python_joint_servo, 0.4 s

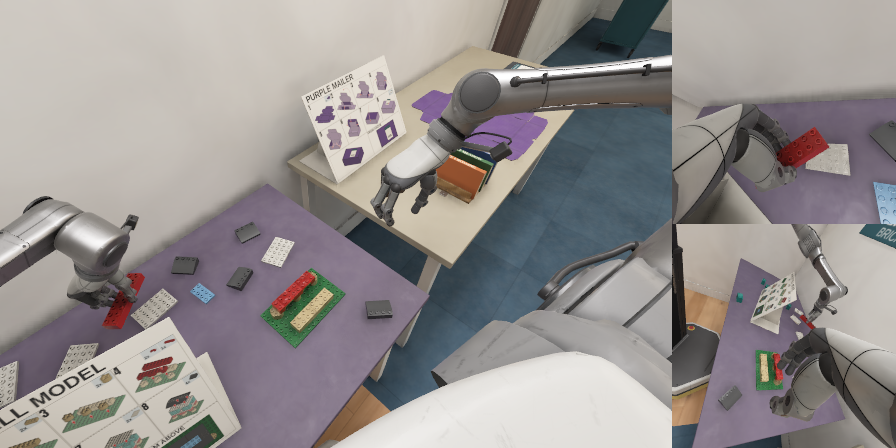R joints -3 101 -5 130 122 -50 -51, 408 -382 326, -2 0 -100, 24 97 -1, 42, tips 14 21 134, 26 80 136, 7 80 136, -11 43 71. L joints 61 37 -68 77 -134 90 -70, 660 170 140, -9 -13 -99, -53 -83 16, 26, tips 15 -30 134, 26 -72 135, 6 -73 135, -12 -46 60. Torso joints 821. Base. Camera 122 -44 777, 55 -35 -75, -54 -84 0
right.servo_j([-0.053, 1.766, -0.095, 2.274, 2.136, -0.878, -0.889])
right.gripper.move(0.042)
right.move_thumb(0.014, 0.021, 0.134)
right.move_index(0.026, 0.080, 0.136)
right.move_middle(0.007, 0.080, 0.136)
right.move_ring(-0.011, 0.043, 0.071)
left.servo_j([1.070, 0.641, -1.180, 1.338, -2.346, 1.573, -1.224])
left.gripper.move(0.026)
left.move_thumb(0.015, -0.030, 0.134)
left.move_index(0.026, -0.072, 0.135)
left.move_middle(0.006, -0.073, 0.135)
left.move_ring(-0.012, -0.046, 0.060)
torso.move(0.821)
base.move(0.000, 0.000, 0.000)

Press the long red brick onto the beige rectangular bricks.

right.servo_j([-0.051, 1.764, -0.096, 2.274, 2.135, -0.879, -0.887])
right.move_thumb(0.014, 0.022, 0.134)
right.move_index(0.026, 0.081, 0.136)
left.servo_j([1.085, 0.528, -1.248, 1.441, -2.383, 1.600, -1.173])
left.gripper.move(0.012)
left.move_thumb(0.015, -0.054, 0.126)
left.move_index(0.024, -0.060, 0.132)
left.move_middle(0.007, -0.062, 0.130)
